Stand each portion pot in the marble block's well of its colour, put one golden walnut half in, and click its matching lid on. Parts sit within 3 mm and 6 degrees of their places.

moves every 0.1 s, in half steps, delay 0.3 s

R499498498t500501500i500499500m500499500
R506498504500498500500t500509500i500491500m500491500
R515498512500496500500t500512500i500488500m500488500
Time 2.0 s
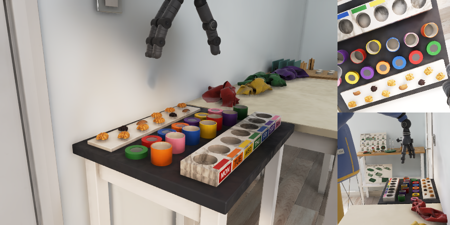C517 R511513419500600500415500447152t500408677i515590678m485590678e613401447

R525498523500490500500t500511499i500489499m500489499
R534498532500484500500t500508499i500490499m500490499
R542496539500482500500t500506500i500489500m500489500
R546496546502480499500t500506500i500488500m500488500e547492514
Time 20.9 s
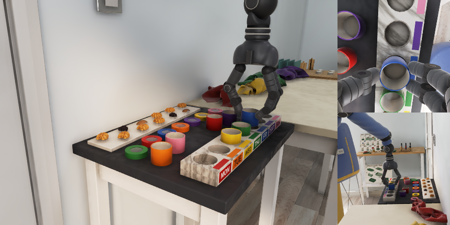C517 R555553426500600500582500443038t500469677i515530678m485529678e640412464

R501510497
R501510497
R499508498
R499508498t500506499i500496499m500496499
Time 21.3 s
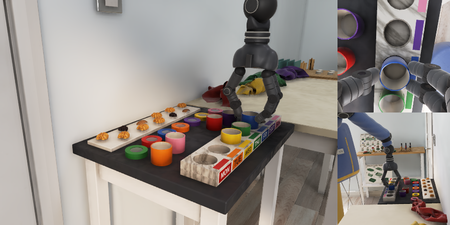C517 R555555426500600500582500443038t500469677i515530678m485529678e639414464

R499506498t500501500i500499500m500499500
R499502498t500499500i500501500m500501500
Rt500498500i500503500m500502500
Rt500496500i500504500m500503500
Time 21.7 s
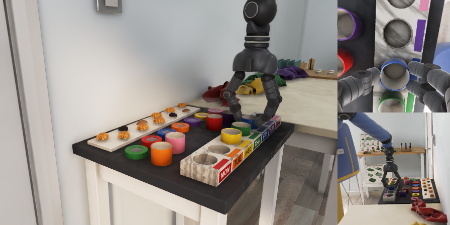C517 R555558426500600500582500443039t500468677i515530678m485529678e638415465

Rt500495500i500505500m500506500
Rt500495500i500505500m500506500
R500498496
hold
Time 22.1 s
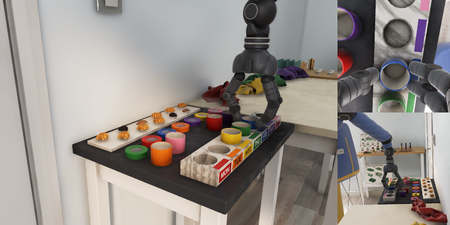C517 R555558426500600500582500443045t500465677i515533678m485532678e638416465

R499490498
R499474498e507482492
R493464504
R478468514
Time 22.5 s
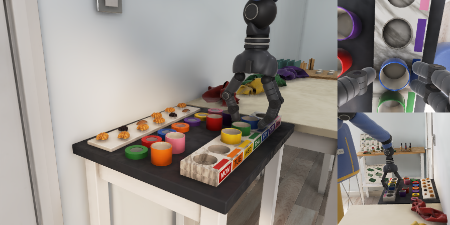C517 R555558426500600500582500443053t500461677i515537678m485537678e638415465

R458478528
R441490543
R433498550e459510494
R433502550e456510493
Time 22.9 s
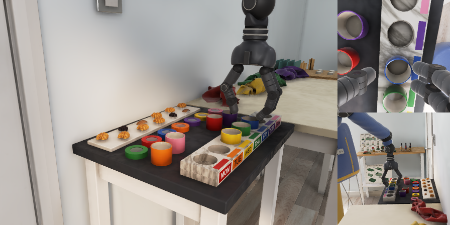C517 R552552428500600500582500443054t500461677i515538678m485538678e638411463

R446508539
R467518523
R485520510
R495510503
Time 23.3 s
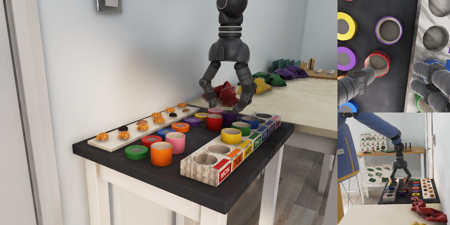C517 R536552440500600499582499443054t500461677i515538678m485538678e629414461

hold
hold
hold
hold
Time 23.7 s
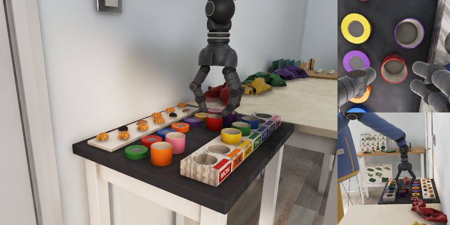C517 R534555442500600500582500443054t500461677i515538678m485538678e627416462

R498512496
R498526496t500505500i500495500m500495500
R498526496
R498518496t500506500i500495500m500495500
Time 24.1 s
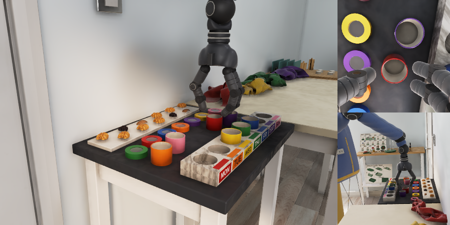C517 R534556442500600500582500443054t500461677i515538678m485538678e626417462

R499508498t500506500i500495500m500495500
Rt500502500i500499500m500499500
Rt500504499i500496499m500496499
Rt500507498i500494499m500494499
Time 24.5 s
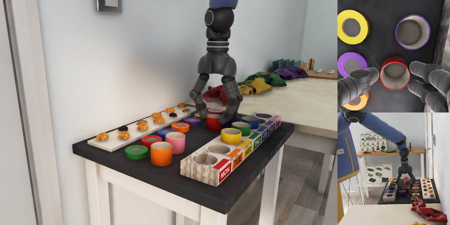C517 R534561442500600500582500443042t500468677i515532678m485532678e625420463

R498494496t500508497i500493498m500493498
R498474492t500509497i500493498m500493498
R496452484e503470487
R491440460t500508498
R486440433
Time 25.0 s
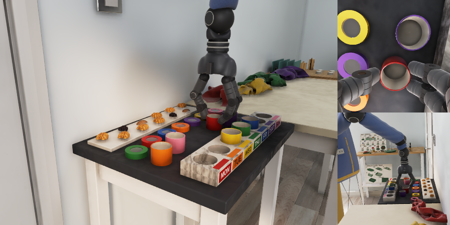C517 R534561442500600500582500443038t500469676i515530678m485530678e626419463

R482456415
R479476405
R478490399e449494474
R478496399e445496472
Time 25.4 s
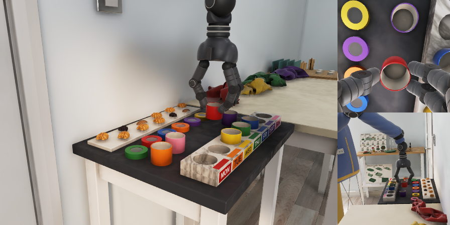C517 R531548431499600500582501443038t500469676i515530678m485530678e623411458

R477498397
R478498399
R480498398
R478500399e437504465
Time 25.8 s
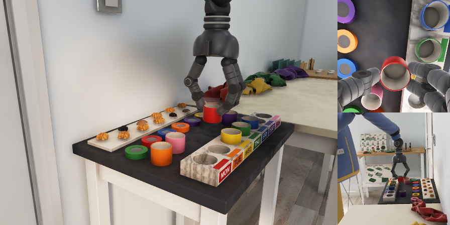C517 R527547409500600501582500443038t500469676i515530678m485530678e610409451

R477506402e436506463
R481512409
R487522435
R494528465
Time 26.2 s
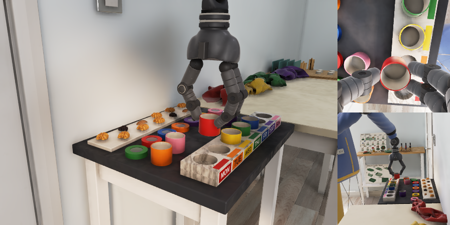C517 R522547387500600501582500443038t500469676i515530678m485530678e596410443

R497518486
hold
hold
hold
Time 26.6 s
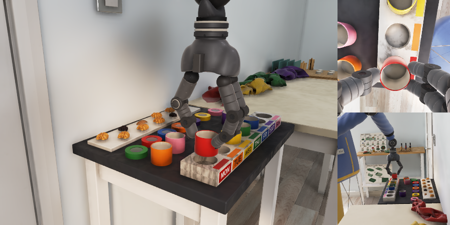C517 R519552375500600500582500443038t500469676i515530678m485530678e588414440

R499500498
R499504498
R499508498
R499508498
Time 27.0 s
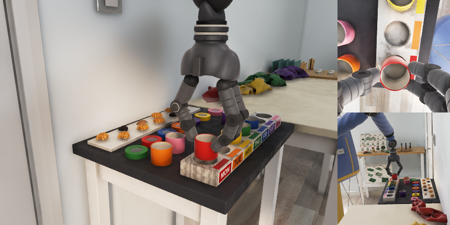C517 R519552375500600500582500443038t500469676i515530678m485530678e589414440

R499508498
R499510498
R499510498
R498508496
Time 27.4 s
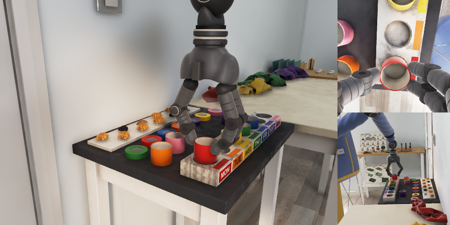C517 R519555375500600500582500443038t500469676i515530678m485530678e588415440

R500508496
R501508497t500505499i500496499m500496499
R499506498t500501500i500499500m500499500
R499504498t500499500i500501500m500501500
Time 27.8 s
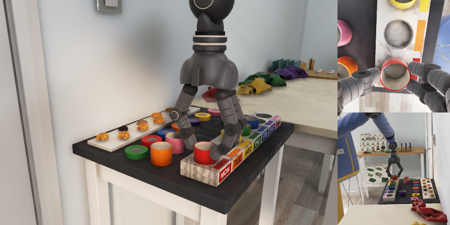C517 R519557375500600500582500443038t500469676i515530678m485530678e587417440

Rt500498500i500503500m500503500
Rt500497500i500504500m500504500
Rt500495500i500505500m500506500
Rt500495500i500504500
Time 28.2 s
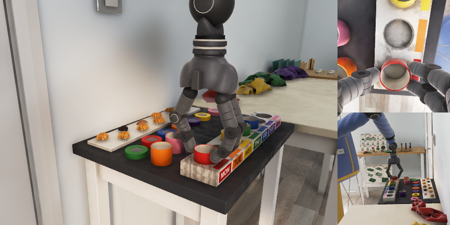C517 R519558375500600500582500443042t500467676i515532678m485532678e586418441

Rt500496500i500503500
R501492497
R499478498
R494466501e511476495
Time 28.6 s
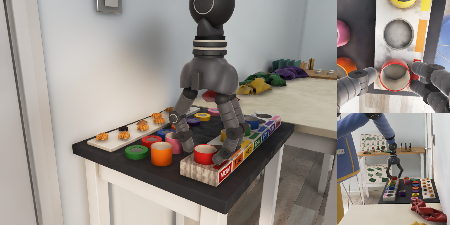C517 R519558375500600500582500443052t500462677i515537678m485537678e586418441

R479468508
R460476518
R438488529
R426498535
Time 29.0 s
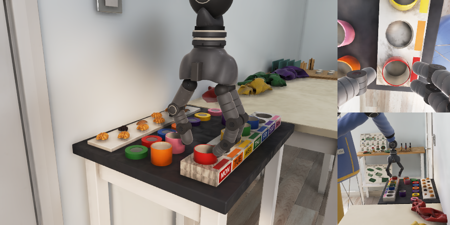C517 R517553377500600500582500443053t500461677i515537678m485537678e588414439

R425504538
R436508533e471512483
R456516520e476514488
R478518509
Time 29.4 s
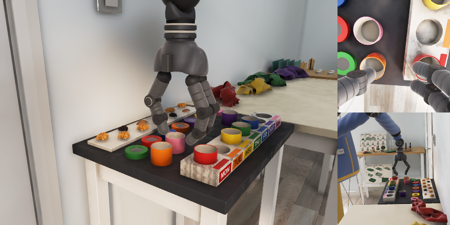C517 R502552384501600499582499443053t500461677i515537678m485537678e583416437

R492512502
R500502500
hold
hold
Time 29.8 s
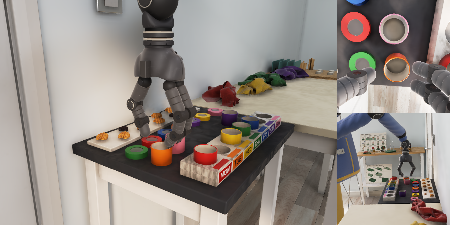C517 R496555388500600500582500443053t500461677i515537678m485537678e580418435

R503506496
R506514495
R506520495
R504520495t500504500i500496500m500496500
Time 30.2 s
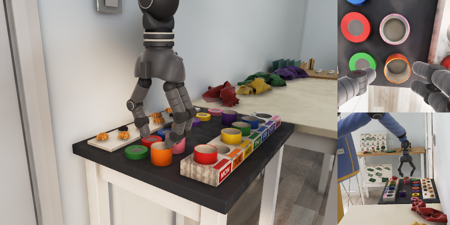C517 R496556388500600500582500443053t500461677i515537678m485537678e580419435

R503514496t500505500i500495500m500495500
R501510497t500505500i500495500
Rt500505500i500495500m500495500
R499500498t500505500i500495500m500495500
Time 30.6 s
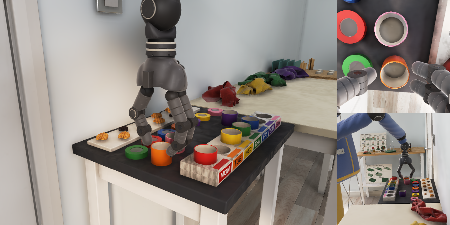C517 R497560387500600500582500443048t500464677i515535678m485535678e579422436

Rt500501500i500499500m500499500
Rt500503499i500498499m500498499
R501494497t500506498i500496499m500496499
R502478499t500508498i500494499m500495499
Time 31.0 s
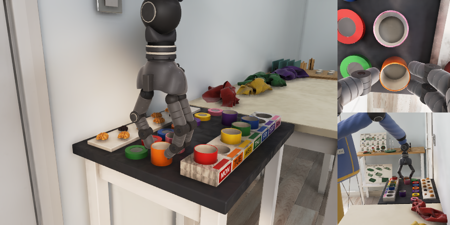C517 R497561387500600500582500443041t500468677i515531678m485531678e579422436

R506458499
R520440499t500508498i500494499m500494499
R538432499i500493498e541452506
R560444499
R576464500
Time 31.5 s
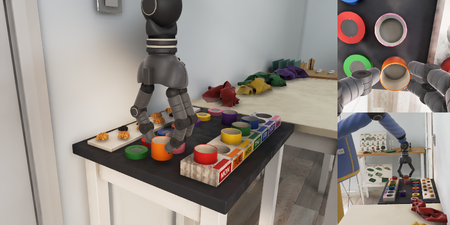C517 R498555387500600500582500443039t500469676i515530678m485531678e583417437

R586484501
R586498501e555490533
R574512500
R557524498
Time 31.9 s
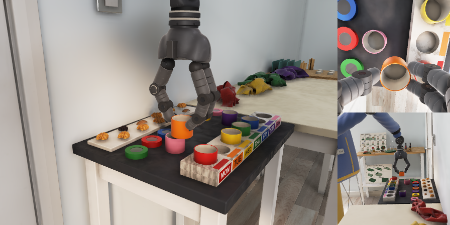C517 R513545387499600500582501443038t500469676i515530678m485530678e596409442

R530532498
R510532497
R501520497
hold
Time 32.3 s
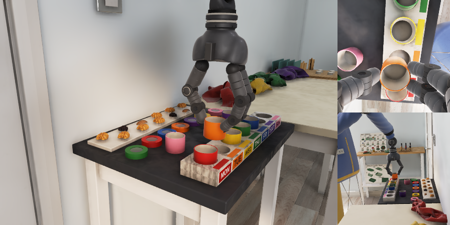C517 R528549388499600500582501443038t500469676i515530678m485530678e602411447

hold
hold
hold
R499502498
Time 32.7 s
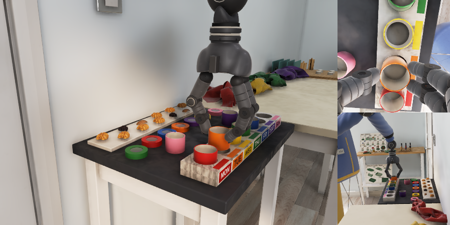C517 R528552388500600500582500443038t500469676i515530678m485530678e601413448

R500504500
R499506498
R501508497
R501510497
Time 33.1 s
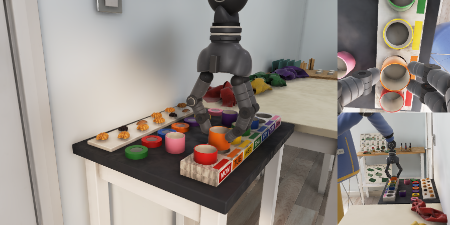C517 R528553388500600500582500443038t500469676i515530678m485530678e601413448

R499510498
R498510496
R498508496
R499508498t500505499i500496499m500496499
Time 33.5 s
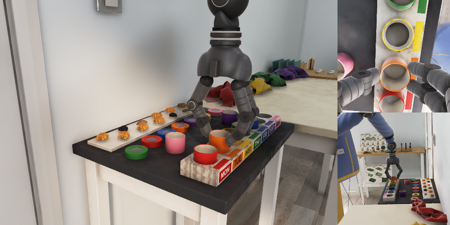C517 R528555388500600500582500443038t500469676i515530678m485530678e600415449

R501506497t500501500i500499500m500499500
R501504497t500499500i500501500m500501500
Rt500498500i500502500m500503500
Rt500497500i500504500m500504500
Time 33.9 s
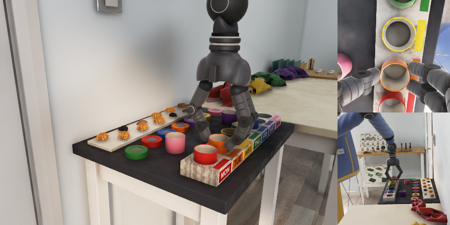C517 R528558388500600500582500443039t500469676i515530678m485530678e599417449

Rt500495500i500506500m500506500
Rt500495500
Rt500496500
R499492498
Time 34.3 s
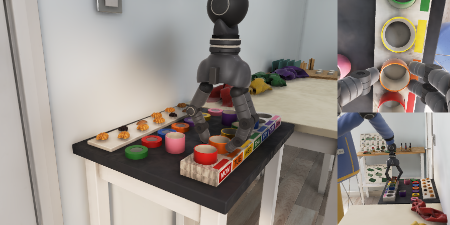C517 R528558388500600500582500443045t500466677i515533678m485534678e599417449

R499476498i500501500e505484493
R494464501e512472492
R477468512e505482493
R456478524
